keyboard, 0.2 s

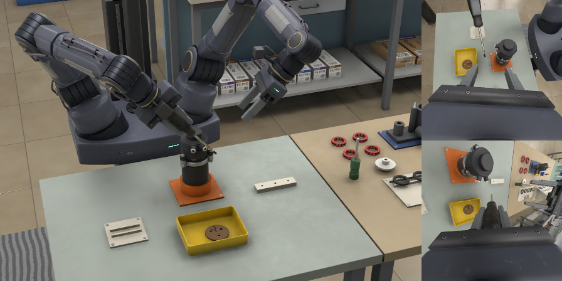R -88 863 1494, 59 77 25, 70 -64 32, 29. L 72 862 1565, -66 75 -8, -10 2 99, 61. Base. Camera 1146, -1 52 85, 100 2 0

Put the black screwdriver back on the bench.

R> f1 s2 i1 e1 l2 x10 L> a43 r11 s20 k1 q6 j5
